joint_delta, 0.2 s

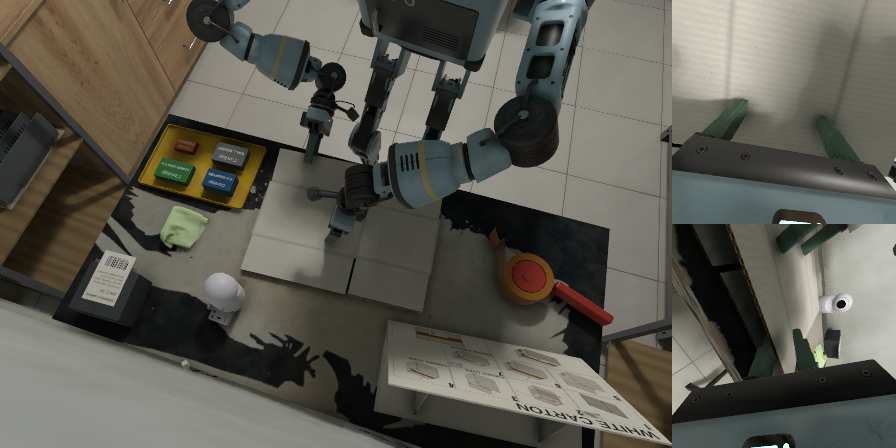R joints 82 36 -123 124 -25 -87 22, 411 -130 789, 88 13 -45, 45 7 89, 25. L joints 104 12 -114 75 94 -48 -20, 531 3 778, 5 -27 -96, -99 -14 -1, 96. Torso joints 441. Base. Camera 901 201 1727, -35 -19 -92, -43 90 -2

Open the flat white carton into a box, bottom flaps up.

R502498503495499503501499 L496498493503489508509501 B500500500
